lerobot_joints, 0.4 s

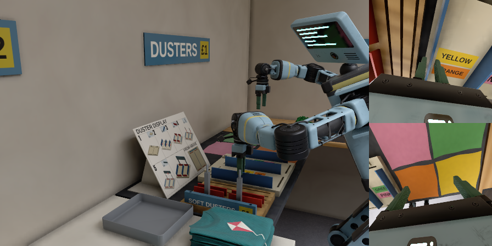R joints 135 47 -100 89 -76 94 -139, 546 -291 252, 0 1 -100, 0 -100 -1, 110. L joints 91 60 -71 111 78 -92 49, 462 317 77, 0 0 -100, 0 -100 0, 20. Torso joints 418. Base. Camera 79 1514 551, 46 -86 -21, -88 -47 -1
{"right_j1.pos": 135.1, "right_j2.pos": 46.5, "right_j3.pos": -100.4, "right_j4.pos": 88.7, "right_j5.pos": -76.2, "right_j6.pos": 94.2, "right_j7.pos": -138.5, "right_grip.pos": 100, "left_j1.pos": 90.8, "left_j2.pos": 60.4, "left_j3.pos": -70.9, "left_j4.pos": 111.0, "left_j5.pos": 78.0, "left_j6.pos": -92.1, "left_j7.pos": 48.7, "left_grip.pos": 18, "t1.pos": 418.5, "forward.pos": 0.0, "left.pos": 0.0, "turn_left.pos": 0.0}

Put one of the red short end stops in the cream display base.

{"right_j1.pos": 135.1, "right_j2.pos": 46.5, "right_j3.pos": -100.4, "right_j4.pos": 88.8, "right_j5.pos": -76.2, "right_j6.pos": 94.2, "right_j7.pos": -138.5, "right_grip.pos": 100, "left_j1.pos": 91.6, "left_j2.pos": 67.0, "left_j3.pos": -68.0, "left_j4.pos": 114.0, "left_j5.pos": 81.8, "left_j6.pos": -93.8, "left_j7.pos": 45.2, "left_grip.pos": 18, "t1.pos": 418.5, "forward.pos": 0.1, "left.pos": 0.1, "turn_left.pos": 0.0}
